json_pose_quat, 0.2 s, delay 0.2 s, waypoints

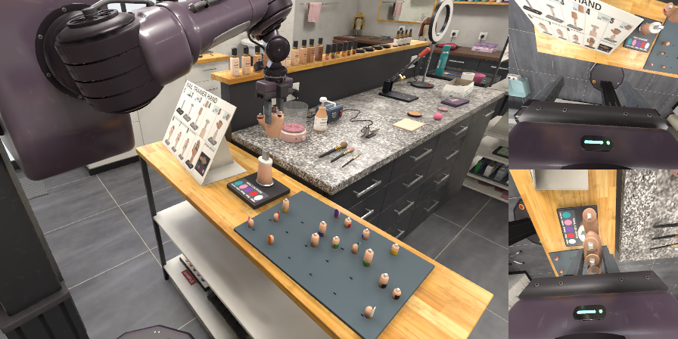R 606 -24 1094, 0 0 -100, 99 -12 0, 33. L 442 249 1277, 0 0 -100, 0 -100 0, 110. Base. Camera -79 -618 1437, 61 61 -51, 71 -71 1
{"right": {"position": [0.606, -0.024, 1.094], "rotation": [0.001, 0.747, 0.665, -0.001], "gripper": 0.033}, "left": {"position": [0.442, 0.249, 1.277], "rotation": [0.002, 1.000, 0.000, -0.001], "gripper": 0.110}, "base": [0.000, 0.000, 0.000]}

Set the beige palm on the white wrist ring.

{"right": {"position": [0.607, -0.028, 1.086], "rotation": [-0.001, 0.746, 0.666, 0.002], "gripper": 0.000}, "left": {"position": [0.443, 0.246, 1.278], "rotation": [0.000, 1.000, 0.000, -0.001]}, "base": [0.000, 0.000, -0.001]}
